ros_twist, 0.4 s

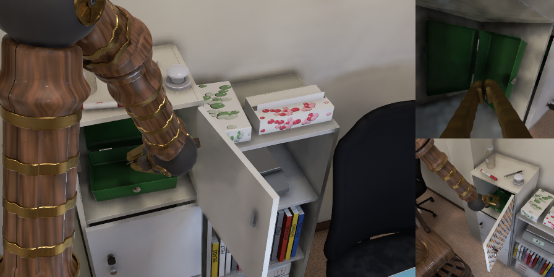R 255 621 914, -21 71 -67, 32 -59 -74, 0. Camera 202 -369 1841, 18 73 -66, 97 -23 1

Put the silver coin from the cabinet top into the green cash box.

twist: {linear: {x: -0.025, y: 0.148, z: -0.170}, angular: {x: -0.22, y: 0.09, z: -0.24}}
gripper: {position: 0.000}
